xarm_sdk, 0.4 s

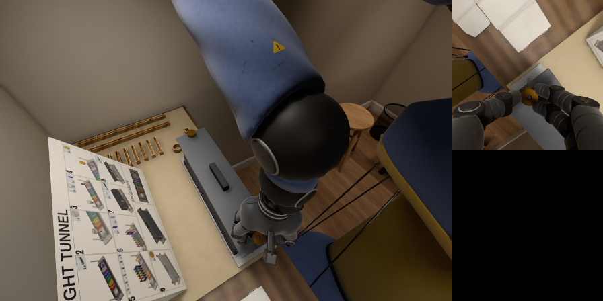R 447 -43 154, 1 0 -100, 94 -34 1, 18, tips 0 -21 176, 15 20 177, -15 19 177. Base. Camera 549 94 663, -9 -62 -78, -99 13 1
arm.set_servo_cartesian([447.5, -42.6, 154.3, 179.7, -0.1, 70.4])
arm.set_gripper_position(102)
arm.move_thumb(0.0, -21.1, 175.7)
arm.move_index(15.2, 20.3, 177.4)
arm.move_middle(-15.2, 19.0, 177.2)
base.move(0.0, 0.0, 0.0)

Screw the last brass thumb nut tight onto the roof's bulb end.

arm.set_servo_cartesian([448.7, -41.5, 155.2, 180.0, -0.5, 26.1])
arm.set_gripper_position(17)
arm.move_thumb(0.0, 0.9, 165.7)
arm.move_index(15.2, 3.3, 171.4)
arm.move_middle(-15.2, 3.0, 171.2)
base.move(0.1, 0.0, 0.0)
